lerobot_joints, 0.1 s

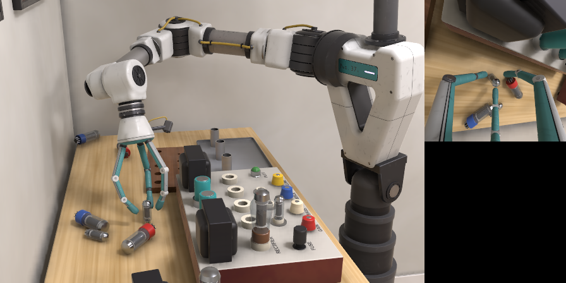R joints 104 57 -106 98 -71 67 157, 544 -159 43, 2 35 -94, 52 80 31, 45, tips 0 -28 199, 25 15 199, -25 15 200. Torso joints 269. Base. Camera 920 809 570, -46 -82 -34, -87 49 -1
{"j1.pos": 103.8, "j2.pos": 57.0, "j3.pos": -105.8, "j4.pos": 98.0, "j5.pos": -71.2, "j6.pos": 66.7, "j7.pos": 156.8, "grip.pos": 26, "thumb_x.pos": 0.0, "thumb_y.pos": -28.3, "thumb_z.pos": 199.2, "index_x.pos": 25.3, "index_y.pos": 14.5, "index_z.pos": 199.0, "middle_x.pos": -24.8, "middle_y.pos": 14.7, "middle_z.pos": 200.0, "t1.pos": 269.4, "forward.pos": 0.0, "left.pos": 0.0, "turn_left.pos": 0.0}

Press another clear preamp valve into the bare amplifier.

{"j1.pos": 108.0, "j2.pos": 48.9, "j3.pos": -107.8, "j4.pos": 97.1, "j5.pos": -78.3, "j6.pos": 74.9, "j7.pos": 151.2, "grip.pos": 26, "thumb_x.pos": 0.0, "thumb_y.pos": -28.3, "thumb_z.pos": 199.2, "index_x.pos": 25.4, "index_y.pos": 15.1, "index_z.pos": 199.2, "middle_x.pos": -24.9, "middle_y.pos": 14.7, "middle_z.pos": 199.9, "t1.pos": 269.5, "forward.pos": -0.1, "left.pos": 0.0, "turn_left.pos": 0.0}
